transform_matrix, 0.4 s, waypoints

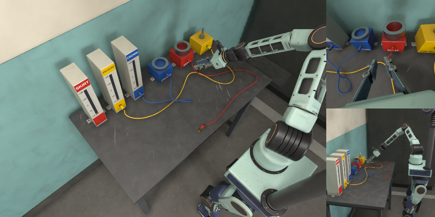R 606 -226 118, 68 23 -70, 34 -94 1, 26. Base. Camera 83 504 1054, 40 -34 -85, -66 -75 -1
matrix: 0.654 0.337 0.678 0.606 0.245 -0.942 0.232 -0.226 0.716 0.014 -0.698 0.118; gripper: 0.026
base: 0.000 0.000 0.000

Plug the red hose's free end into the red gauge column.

matrix: 0.500 0.693 0.519 0.530 0.486 -0.721 0.494 -0.184 0.717 0.005 -0.697 0.118
